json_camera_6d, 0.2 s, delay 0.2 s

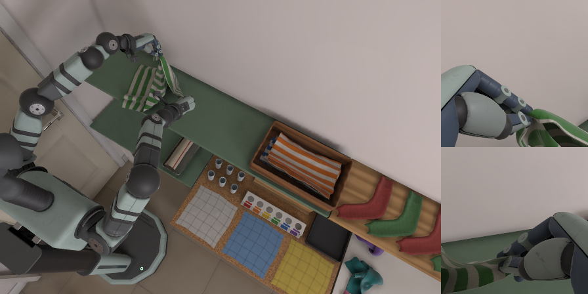R -149 -204 1062, -19 -36 91, 95 -30 8, 0, tips 10 36 105, 18 41 105, 2 41 106, -10 38 102. L -235 -360 968, 41 30 86, -50 86 -6, 0, tips 11 -34 105, 18 -40 105, 5 -43 107, -11 -38 102. Base. Camera 1431, 6 -42 -91
{"right": {"position": [-0.149, -0.204, 1.062], "rotation": [-0.248, -0.883, -0.398, 0.949, -0.304, 0.083], "gripper": 0.000, "thumb": [0.010, 0.036, 0.105], "index": [0.018, 0.041, 0.105], "middle": [0.002, 0.041, 0.106], "ring": [-0.010, 0.038, 0.102]}, "left": {"position": [-0.235, -0.360, 0.968], "rotation": [0.762, 0.403, -0.507, -0.500, 0.864, -0.064], "gripper": 0.000, "thumb": [0.011, -0.034, 0.105], "index": [0.018, -0.040, 0.105], "middle": [0.005, -0.043, 0.107], "ring": [-0.011, -0.038, 0.102]}, "base": [0.000, 0.000, 0.000]}

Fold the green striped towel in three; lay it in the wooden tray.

{"right": {"position": [-0.143, -0.200, 1.027], "rotation": [-0.464, -0.833, -0.301, 0.850, -0.515, 0.115], "gripper": 0.000, "thumb": [0.017, 0.069, 0.087], "index": [0.015, 0.021, 0.095], "middle": [0.005, 0.028, 0.099], "ring": [-0.010, 0.038, 0.102]}, "left": {"position": [-0.254, -0.351, 0.959], "rotation": [0.758, 0.468, -0.455, -0.556, 0.827, -0.076], "gripper": 0.000, "thumb": [0.017, -0.065, 0.088], "index": [0.015, -0.022, 0.095], "middle": [0.004, -0.031, 0.100], "ring": [-0.011, -0.038, 0.102]}, "base": [0.000, 0.000, 0.000]}
